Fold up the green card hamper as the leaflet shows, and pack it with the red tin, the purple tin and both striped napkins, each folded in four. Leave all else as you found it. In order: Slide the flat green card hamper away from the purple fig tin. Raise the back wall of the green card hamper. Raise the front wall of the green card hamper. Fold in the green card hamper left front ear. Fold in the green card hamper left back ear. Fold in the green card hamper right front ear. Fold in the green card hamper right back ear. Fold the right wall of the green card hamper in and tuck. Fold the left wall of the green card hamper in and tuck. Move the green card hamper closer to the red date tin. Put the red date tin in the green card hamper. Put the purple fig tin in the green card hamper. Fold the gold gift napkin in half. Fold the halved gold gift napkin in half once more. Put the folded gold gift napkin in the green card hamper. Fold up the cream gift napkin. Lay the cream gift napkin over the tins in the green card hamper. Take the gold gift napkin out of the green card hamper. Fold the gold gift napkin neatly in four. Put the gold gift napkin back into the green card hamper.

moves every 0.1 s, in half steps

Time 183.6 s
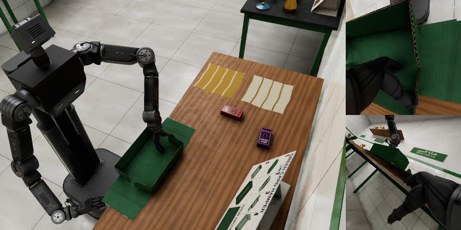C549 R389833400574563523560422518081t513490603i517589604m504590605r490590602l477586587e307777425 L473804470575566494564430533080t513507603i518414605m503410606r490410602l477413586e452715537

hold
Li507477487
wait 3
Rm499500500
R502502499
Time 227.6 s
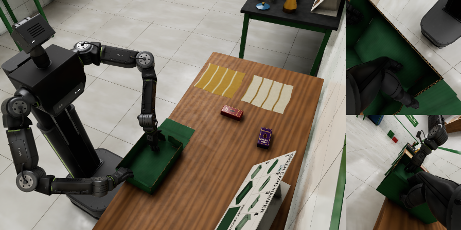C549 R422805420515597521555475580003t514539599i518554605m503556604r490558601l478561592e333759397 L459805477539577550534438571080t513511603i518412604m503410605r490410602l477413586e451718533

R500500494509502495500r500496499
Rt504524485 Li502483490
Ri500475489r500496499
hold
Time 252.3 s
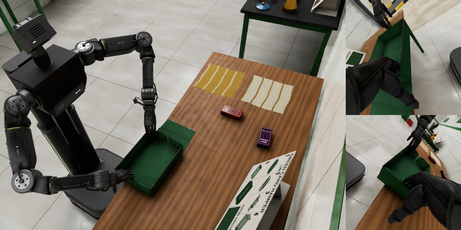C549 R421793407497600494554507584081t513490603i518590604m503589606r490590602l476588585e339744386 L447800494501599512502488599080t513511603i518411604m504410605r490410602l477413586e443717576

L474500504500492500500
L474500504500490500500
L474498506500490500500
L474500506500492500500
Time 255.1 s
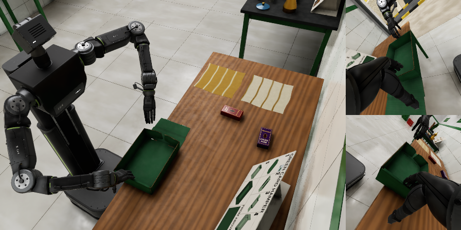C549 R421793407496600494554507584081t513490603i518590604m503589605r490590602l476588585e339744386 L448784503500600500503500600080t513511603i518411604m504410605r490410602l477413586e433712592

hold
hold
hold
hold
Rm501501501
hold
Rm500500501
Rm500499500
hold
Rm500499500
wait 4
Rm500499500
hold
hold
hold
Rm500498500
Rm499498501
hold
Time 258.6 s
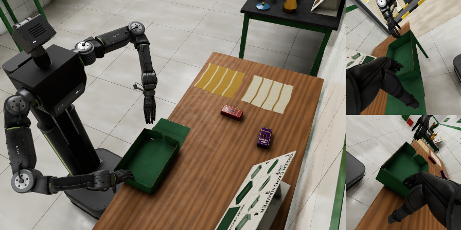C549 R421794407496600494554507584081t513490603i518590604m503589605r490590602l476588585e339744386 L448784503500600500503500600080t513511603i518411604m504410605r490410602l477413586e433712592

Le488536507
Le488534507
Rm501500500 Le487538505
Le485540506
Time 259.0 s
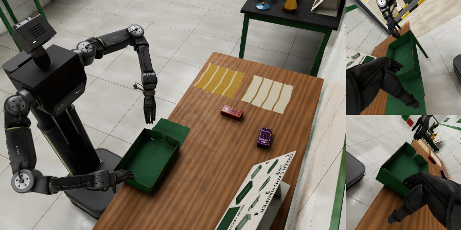C549 R421794407496600494554507584081t513490603i518590604m503589605r490590602l476588585e339744386 L448784503500600500503500600080t513511603i518411604m504410605r490410602l477413586e430717594

Le485538506
Le484540504
Le484542502
Le481548501
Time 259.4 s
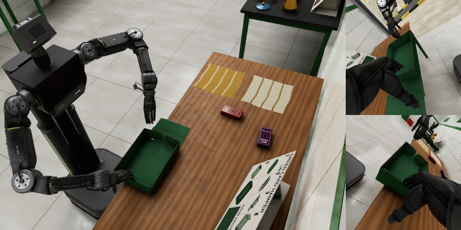C549 R421794407496600494554507584081t513490603i518590604m504589605r490590602l476588585e339744386 L448784503499600500503500600080t513511603i518411604m504410605r490410602l477413586e428723595

Rm500501500 L497498499e477556500
Le473564497
Le470570494
Rm499500500 Le474558493
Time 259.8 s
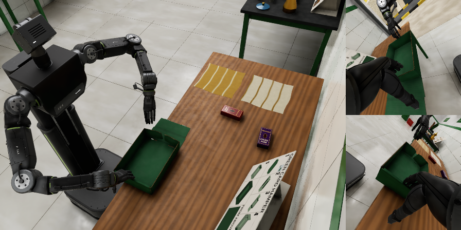C549 R421794407496600494554507584081t513490603i518590604m504590605r490590602l476588585e339744386 L448784503499600500503500600080t513511603i518411604m504410605r490410602l477413586e424733595

L499500503
hold
hold
hold
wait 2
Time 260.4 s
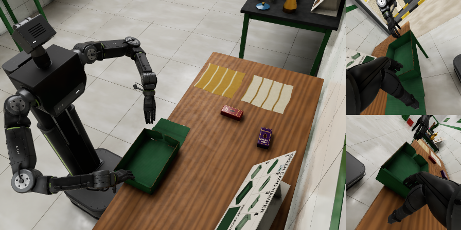C549 R421794407496600494554507584081t513490603i518590604m503590605r490590602l476588585e339744386 L448784503500600500503500600080t513511603i518411604m504410605r490410602l477413586e422737594

hold
Rm500501500
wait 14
Rm501500501
hold
hold
hold
Le496516495
Le489528494
R498498501m500500499 L496500501e483536494
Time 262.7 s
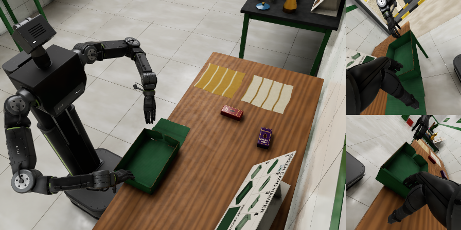C549 R421793407497600494554507584081t513490603i518590604m504590606r490590602l476588585e339744386 L448784503500600500503500600080t513511603i518411604m504410605r490410602l477413586e421738594

R499488503 L492504512496498500500e477518507
R503478507 L484512525491496499500e468496527
R515472522500504500500 L474524544484494498500e453474550
R527472541502508499500 L467532558478490498500e443450565
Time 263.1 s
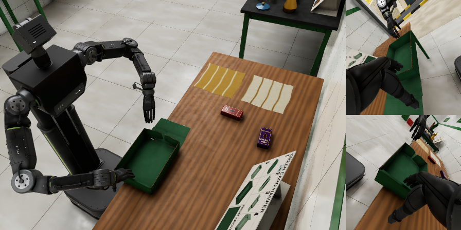C549 R422791408496600494554507584081t513490603i518590604m504589605r490590602l476588585e340743386 L446786506500600496501504600080t513511603i518411604m504410605r490410602l477413586e416739598

R537478558501510497500 L459540572474488499500e437432571
R546482568503512497500 L455546577470486499500e422444564
R549488571503512497500 L454552582467486498500e390488553
R551488572503512497500 L459560584466484496500
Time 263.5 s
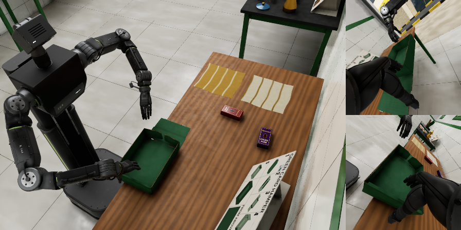C549 R429788418497600495560506580081t513490603i518590604m504589605r490590602l476588585e346744389 L440793516501598479495521598080t513511603i518411604m504410605r490410602l477413586e404731608

R550492573503512497500 L471572580466482494500
R550498573501514497500 L482582569463482493500
R548512569501516497500 L492592552461482494500
R548528563501516497500 L500596539459484492500
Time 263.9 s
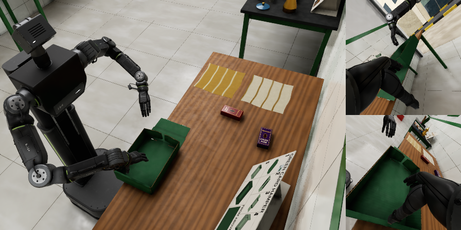C549 R437788429497600497565504576081t513490603i518590604m504589605r490590602l476588585e354746394 L437805528507591460487540590080t513511603i518411604m504410605r490410602l477413586e379746607

R543546556501516497500 L505600530458486491500
R538558550501514497500 L506600528458486491500
R531566542501512497500 L511600524458486491500
R521570533501510497500 L519594516458486491500e522580406
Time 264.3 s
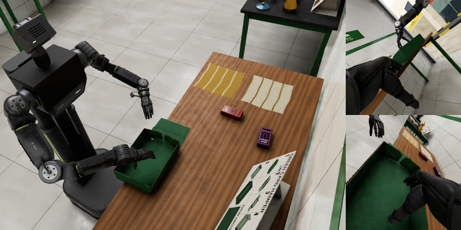C549 R444796438498600498571503570081t513490603i518590604m504589605r490590602l476588585e359750401 L439820532515579441482561577080t513511603i518411604m504410605r490410602l477413586e369764592

R513570523 L537578501464488490500e555562419
R507566512 L554560484471490492500e577548427
R503558507 L565538473483492494500
R500548504 L565522469489494498500
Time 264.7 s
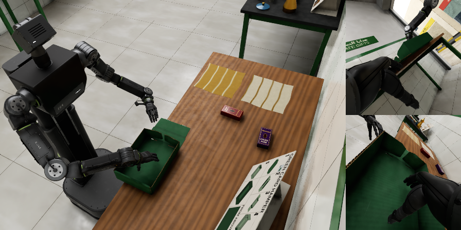C549 R446807441498600498573503568081t513490603i518590604m504589605r490590602l476588585e361754405 L447831531522566428481575563080t513511603i518411604m504410605r490410602l477413586e379773579

R499534503 L557512470493496498500
R496524501 L548506473
R498518501 L531504481
R497514499
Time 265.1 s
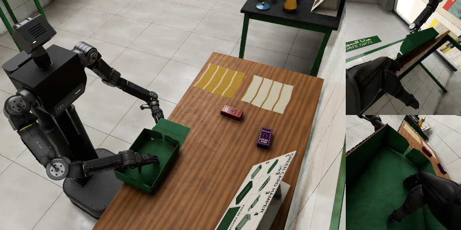C549 R447812441498600498573503568081t513490603i518590604m504589605r490590602l476588585e361756407 L455833526523563426481578560080t513511603i518411604m504410605r490410602l477413586e388775573

hold
hold
Rm499500501
hold
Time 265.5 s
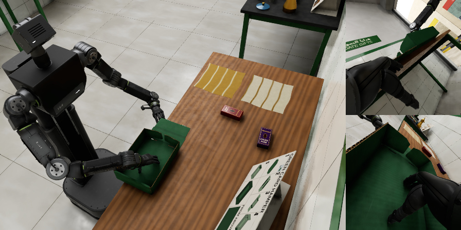C549 R447812441499600499573501568081t513490603i518590604m504590605r490590602l476588585e361756408 L456833526523563426481577560080t513511603i518411604m504410605r490410602l477413586e389775572

hold
hold
Rm499500501
L500498500
hold
hold
hold
hold
hold
Rm498500501
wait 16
L500488500499502498500
L499476498499504498500
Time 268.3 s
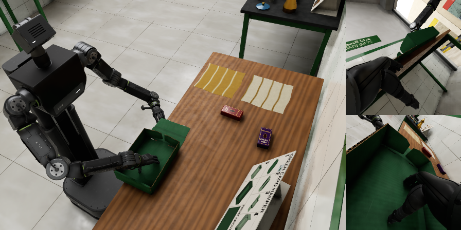C549 R447812441500600499573501568081t513490603i518590604m503590605r490590602l476588585e360756407 L456832526523563426481577560080t513511603i518411604m504410605r490410602l477413586e389775572

Rm499501500 L499462498500506500500
L499454496500508500500
L501450497500508500500
L501446497498510501500
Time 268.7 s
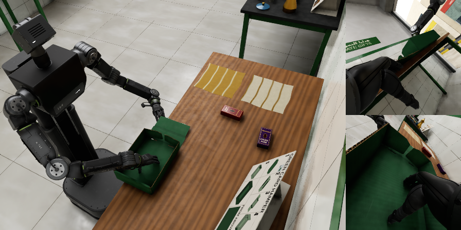C549 R447812441500600499573501568081t513490603i518590604m503590605r490590602l476588585e360756408 L456826526521563426483577561080t513511603i518411604m504411605r490410602l477413586e387774576

L500444496498510501500e497482531
Rm499499501 L499444492498510501500m499499500e497482531
L495446487497510499500
L493448481497510499500m499498500
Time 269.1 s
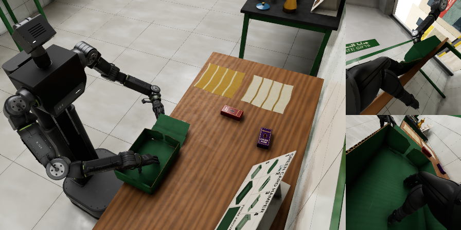C549 R447812441499600499573501568081t513490603i518590604m502591605r490590602l476588585e360756408 L456818525517563424486578562080t513510603i518411604m503412606r490410602l477413586e386771581

Rm500498501 L494450479497510499500
Rm501497501 L493450475497510499500m500497499
L494452472497510499500m500497499
L492454469497510499500
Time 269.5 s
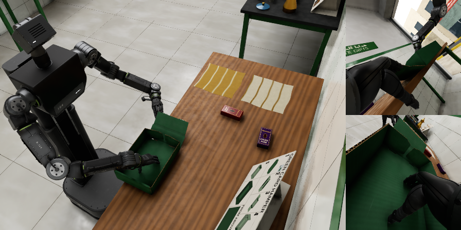C549 R447812441499600499573501568081t513490603i518590604m502591605r490590602l476588585e360756408 L455810521513562423490578561080t513511603i518411604m503411606r490410602l477413586e385770584

Rm501496501 L493458466496510500500m500497499
Rm501496502 L494460462496510500500
L495462459498510501500i500497499m501500500e514496503
Rm502496502 L496462456498510501500m500502500e519494504
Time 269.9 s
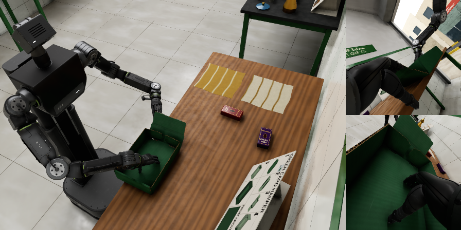C549 R447812441500600499573501568081t513490603i518590604m502591605r490590602l476588585e360756408 L454804516509561421494579561080t513511603i518414605m503408605r490410602l477413586e386769584

R496506500m502495501 L498464456500510500500i499496498
Rm502495501 L497466454502510499500i500495498
Rm502495501 L497466454504510499500
Rm502495501 L497468452504510500500
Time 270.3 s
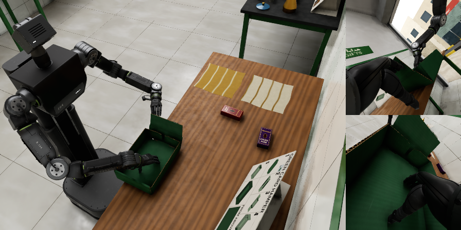C549 R447812441500600499573501568081t513490603i518590604m502591605r490590602l476588585e360756408 L454798509504562421497579562080t513511603i517413605m503410605r490410602l477413586e389768584

L496470450509510501500i500495498
Rm503494501 L495474448511510500500i500495498
L493478449515512499500i500495498
L493482447517512500500i501495498
